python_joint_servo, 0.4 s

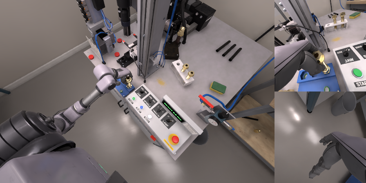R joints -29 11 63 0 -40 0, 7 -414 589, -67 -19 -71, 73 -5 -68, 96, tips 15 -12 123, 26 106 124, 5 106 125, -16 106 122, -40 102 103. L joints -10 24 124 27 -70 21, 431 301 955, 2 -26 -97, -100 -3 -2, 15, tips 15 -31 124, 22 -61 125, 5 -61 125, -12 -43 56, -28 -40 51. Torso joints 548. Base. Head 40 68. Camera 203 36 1635, 29 24 -93, 64 -77 0
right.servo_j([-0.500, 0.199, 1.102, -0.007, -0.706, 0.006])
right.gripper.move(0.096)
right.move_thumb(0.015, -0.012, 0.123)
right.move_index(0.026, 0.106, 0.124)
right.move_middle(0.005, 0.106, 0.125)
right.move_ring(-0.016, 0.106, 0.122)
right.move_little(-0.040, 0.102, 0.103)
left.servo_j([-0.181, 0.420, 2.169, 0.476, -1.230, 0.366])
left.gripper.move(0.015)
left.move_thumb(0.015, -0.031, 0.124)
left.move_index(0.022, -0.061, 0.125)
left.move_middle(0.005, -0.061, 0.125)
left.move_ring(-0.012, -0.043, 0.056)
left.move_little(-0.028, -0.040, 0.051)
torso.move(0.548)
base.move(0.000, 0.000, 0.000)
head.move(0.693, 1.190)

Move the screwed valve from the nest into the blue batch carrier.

right.servo_j([-0.500, 0.198, 1.104, -0.007, -0.707, 0.007])
right.move_index(0.026, 0.105, 0.124)
left.servo_j([-0.182, 0.422, 2.173, 0.476, -1.232, 0.370])
left.gripper.move(0.018)
left.move_thumb(0.015, -0.029, 0.124)
left.move_index(0.022, -0.063, 0.126)
left.move_middle(0.005, -0.062, 0.125)
left.move_ring(-0.012, -0.042, 0.057)
head.move(0.690, 1.189)
